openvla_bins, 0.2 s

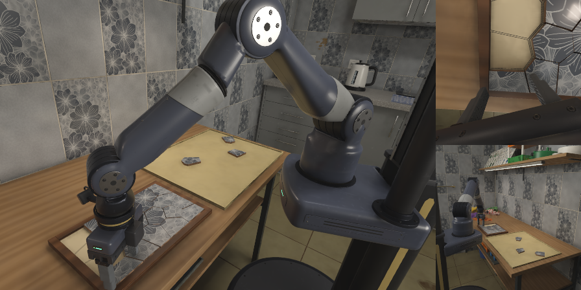R -196 245 496, -8 90 42, 20 -40 90, 75. Base. Camera 479, 8 -91 -41

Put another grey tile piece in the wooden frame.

133 112 134 128 124 126 173 128 128 128
